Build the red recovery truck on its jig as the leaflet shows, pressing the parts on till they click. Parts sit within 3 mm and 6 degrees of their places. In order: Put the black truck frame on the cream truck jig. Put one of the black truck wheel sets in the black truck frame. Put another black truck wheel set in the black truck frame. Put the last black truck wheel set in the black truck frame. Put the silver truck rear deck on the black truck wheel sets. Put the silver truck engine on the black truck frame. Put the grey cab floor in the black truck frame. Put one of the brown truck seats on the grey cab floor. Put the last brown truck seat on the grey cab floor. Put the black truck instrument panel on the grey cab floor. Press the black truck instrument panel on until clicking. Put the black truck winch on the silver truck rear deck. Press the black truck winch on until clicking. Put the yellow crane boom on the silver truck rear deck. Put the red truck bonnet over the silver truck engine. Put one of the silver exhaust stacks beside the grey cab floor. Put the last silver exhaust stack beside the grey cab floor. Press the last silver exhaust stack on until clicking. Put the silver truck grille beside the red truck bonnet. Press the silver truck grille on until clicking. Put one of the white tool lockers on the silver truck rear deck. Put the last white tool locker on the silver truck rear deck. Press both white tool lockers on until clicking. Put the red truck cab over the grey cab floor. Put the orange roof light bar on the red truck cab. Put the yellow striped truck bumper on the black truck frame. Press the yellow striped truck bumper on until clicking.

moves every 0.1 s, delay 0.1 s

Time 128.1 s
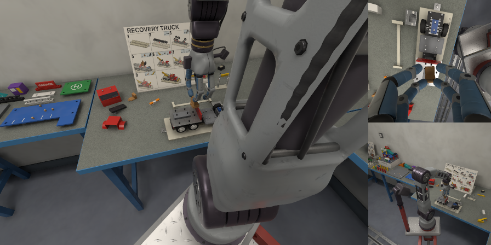C548 R511583352499600499538500408026t518478646i518521646m482515648r482487648e517472272

R523528500500507499500
R507531501
R501526500
R500516500
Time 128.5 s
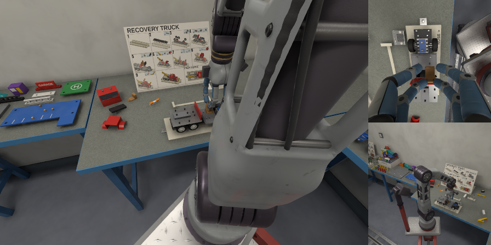C548 R522593351499600499525500403026t518478646i518521646m482515648r482487648e517472277

R500508500
hold
hold
hold
